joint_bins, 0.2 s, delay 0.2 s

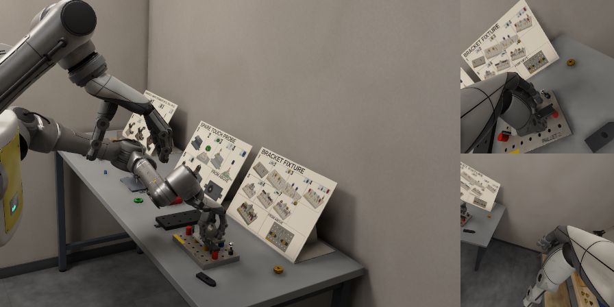R joints 12 110 37 103 -72 96 -153, 399 -396 541, 0 0 -100, 100 0 0, 104, tips 9 -10 133, 25 112 135, 7 113 135, -11 113 131. L joints 61 37 -69 107 33 -98 102, 674 111 96, 1 0 -100, -90 -43 0, 33, tips 14 -26 134, 26 -75 136, 7 -75 135, -11 -43 71. Torso joints 768. Base. Camera 380 -1227 815, 23 92 -31, 97 -22 7

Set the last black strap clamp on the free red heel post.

128 128 128 128 128 128 128 255 128 128 128 128 128 128 128 128 128 128 128 128 130 110 121 117 125 121 143 83 128 128 128 128 128 128 128 128 128 128 128 128 128 128 128 128
